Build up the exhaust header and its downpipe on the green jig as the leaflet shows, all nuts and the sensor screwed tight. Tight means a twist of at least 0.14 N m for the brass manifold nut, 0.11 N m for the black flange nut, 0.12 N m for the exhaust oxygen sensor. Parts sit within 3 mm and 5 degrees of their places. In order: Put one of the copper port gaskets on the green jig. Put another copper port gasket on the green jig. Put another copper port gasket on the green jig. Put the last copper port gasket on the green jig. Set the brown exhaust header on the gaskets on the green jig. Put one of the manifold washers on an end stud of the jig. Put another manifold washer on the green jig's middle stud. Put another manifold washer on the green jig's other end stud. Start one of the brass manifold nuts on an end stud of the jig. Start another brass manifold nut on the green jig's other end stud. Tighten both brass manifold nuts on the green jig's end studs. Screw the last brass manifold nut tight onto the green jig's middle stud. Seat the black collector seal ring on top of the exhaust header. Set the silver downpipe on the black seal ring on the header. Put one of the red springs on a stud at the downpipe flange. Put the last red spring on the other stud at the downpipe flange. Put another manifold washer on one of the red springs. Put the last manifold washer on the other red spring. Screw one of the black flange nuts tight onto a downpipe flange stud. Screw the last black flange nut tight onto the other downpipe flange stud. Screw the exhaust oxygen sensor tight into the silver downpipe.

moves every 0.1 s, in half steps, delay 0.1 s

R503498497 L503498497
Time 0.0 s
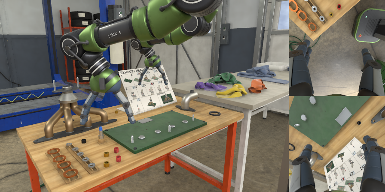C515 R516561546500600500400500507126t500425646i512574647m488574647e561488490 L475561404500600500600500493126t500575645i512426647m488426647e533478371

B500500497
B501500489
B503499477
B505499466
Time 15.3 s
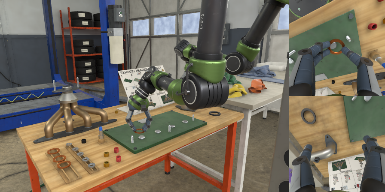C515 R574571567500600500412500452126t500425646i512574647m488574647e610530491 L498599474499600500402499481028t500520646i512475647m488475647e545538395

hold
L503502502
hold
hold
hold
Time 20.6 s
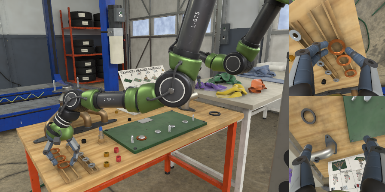C515 R574571567500600500412500452126t500425646i512574647m488574647e610530490 L429609425500600500401500486042t500530645i512471647m488471647e526536398

Lt500496500i500506500m500505500
Lt500496500i500506500m500505500
Lt500496500i500506500m500505500
Lt500496500i500506500m500505500
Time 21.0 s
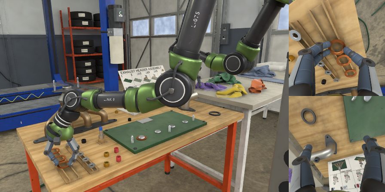C515 R574571567500600500412500452126t500425646i512574647m488574647e610530490 L429609425500600500401500486031t500525645i512477647m488477647e526536398

Lt500496500i500501499m500505500
L501498498t500496499i500505498m500504499
L501492498t500491497i500508497m500507497
L503482500t500487495i500512496m500511496
L501468498
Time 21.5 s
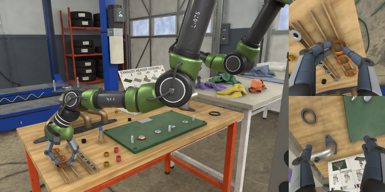C515 R574571567500600500412500452126t500425646i512574647m488574647e610530491 L429609425500600500401500486028t500523646i512478647m488478647e526536398

L503460500
L501468498
L503480500
hold
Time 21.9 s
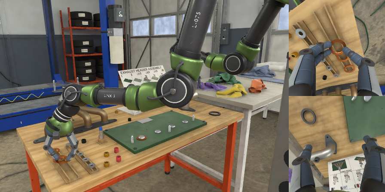C515 R574571567500600500412500452126t500425646i512574647m488574647e610530490 L429604425500600500401500486028t500523645i512478647m488478647e527536398

hold
hold
L520490513
L543482529500502500500
L580474556500506500500
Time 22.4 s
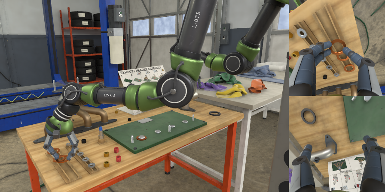C515 R574571567500600500412500452126t500425646i512574647m488574647e610530490 L429603425500600500401500486028t500523645i512478647m488478647e528536398

L610470577500510500500
L632470595500514500500
L643472603501518498500
L647476607500524497500
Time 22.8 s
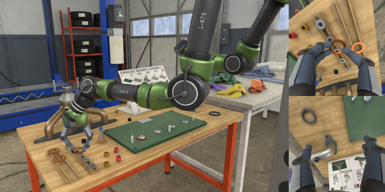C515 R574571567500600500412500452126t500425646i512574647m488574647e610530490 L443599435499600500401499490028t500523645i512478647m488478647e537538396

L651480609500528497500
L651486609500534497500
L652490611501540498500
L652494611501546498500
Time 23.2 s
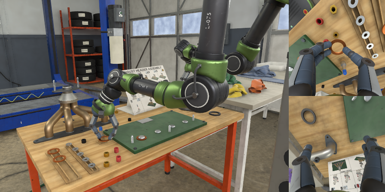C515 R574571567500600500412500452126t500425646i512574647m488574647e610530491 L466596452500600499400500503028t500523645i512478647m488478647e546538392

L652500611501550498500
L651504609501550498500
L652512608501552498500
L650518607501552498500
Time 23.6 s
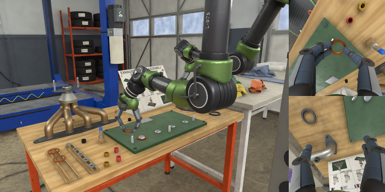C515 R574571567500600500412500452126t500425646i512574647m488574647e610530491 L486595467499600499403500525028t500523645i512478647m488478647e548538389

L646522603501550498500
L628520589502544497500
L604520572502534497500
L568514546502522497500
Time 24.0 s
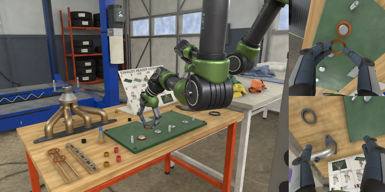C515 R574571567500600500412500452126t500425646i512574647m488574647e610530491 L511598485499600499415499552028t500523645i512478647m488478647e547538392

hold
hold
hold
hold
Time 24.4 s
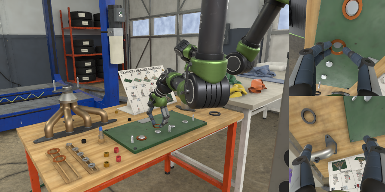C515 R574571567500600500412500452126t500425646i512574647m488574647e610530491 L519600491500600500420500560028t500523645i512478647m488478647e547538395

L501498498
L501500498
L502510501
L503522502
L502530504
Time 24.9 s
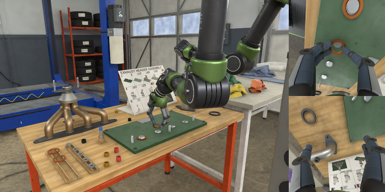C515 R574571567500600500412500452126t500425646i512574647m488574647e610530491 L519601491500600500420500560028t500523645i512478647m488478647e547538395

L502530501500502500500
L500526500
L501522498
L500518497500500500500
